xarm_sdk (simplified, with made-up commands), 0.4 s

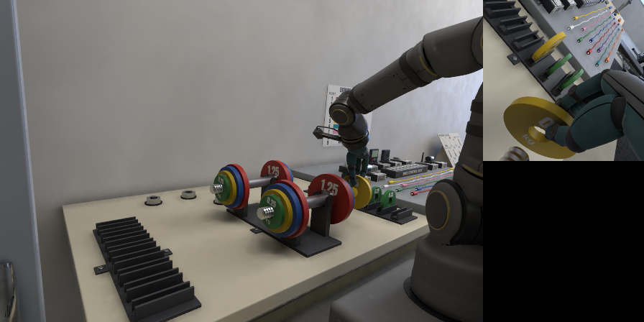R 341 -116 128, -1 0 -100, 11 -99 0, 6, tips 13 30 104, 20 49 105, 6 49 106. Base. Camera -78 557 301, 80 -57 -18, -57 -82 4
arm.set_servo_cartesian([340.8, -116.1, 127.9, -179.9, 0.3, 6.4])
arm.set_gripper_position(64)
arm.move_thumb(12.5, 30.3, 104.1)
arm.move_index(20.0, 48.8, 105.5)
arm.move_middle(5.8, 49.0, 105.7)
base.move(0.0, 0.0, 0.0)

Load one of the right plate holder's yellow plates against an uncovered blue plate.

arm.set_servo_cartesian([343.6, -107.6, 128.7, -179.9, 0.3, 0.4])
arm.set_gripper_position(0)
arm.move_thumb(14.8, 50.8, 95.3)
arm.move_index(18.0, 38.2, 101.4)
arm.move_middle(4.7, 38.2, 100.5)
base.move(-0.1, -0.1, 0.0)
